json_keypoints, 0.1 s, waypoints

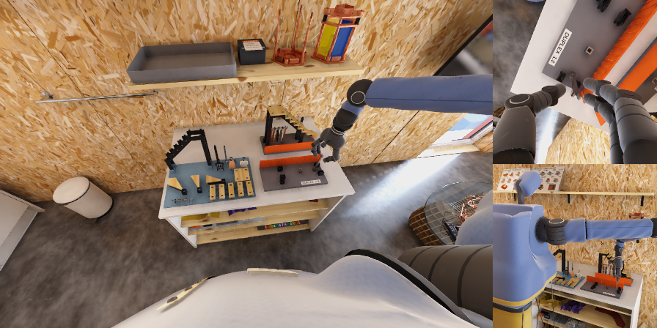R 655 -490 157, 8 0 -100, 89 46 7, 31, tips 0 -28 177, 15 24 178, -15 27 178. Head -9 52. Camera 130 -20 838, 61 -9 -79, -15 -99 -1
{"arm": {"points": [645.5, -490.5, 276.5, 632.7, -501.6, 155.0, 677.7, -478.3, 158.7], "thumb": [0.0, -27.8, 176.6], "index": [15.2, 24.3, 178.0], "middle": [-15.2, 26.9, 178.3]}, "head": [-0.149, 0.900]}

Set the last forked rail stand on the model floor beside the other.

{"arm": {"points": [646.1, -487.0, 298.0, 635.7, -497.2, 176.6, 677.1, -475.7, 180.2], "thumb": [0.0, -25.4, 176.0], "index": [15.2, 23.4, 177.5], "middle": [-15.2, 24.9, 178.1]}, "head": [-0.133, 0.893]}
